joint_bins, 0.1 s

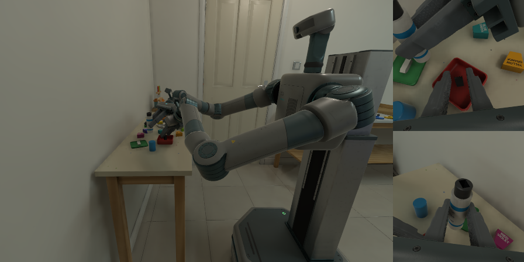R joints 56 40 -42 98 -109 56 -6, 774 -153 106, 59 63 -51, 73 -68 0, 31. L joints 66 8 -66 97 -138 73 34, 691 -167 48, 51 -50 -70, -70 -72 0, 30. Torso joints 551. Base. Camera 522 755 377, 0 -95 -32, -100 0 2

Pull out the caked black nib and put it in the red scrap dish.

128 128 128 128 128 128 128 0 130 134 132 135 136 128 124 59 128 128 128 128
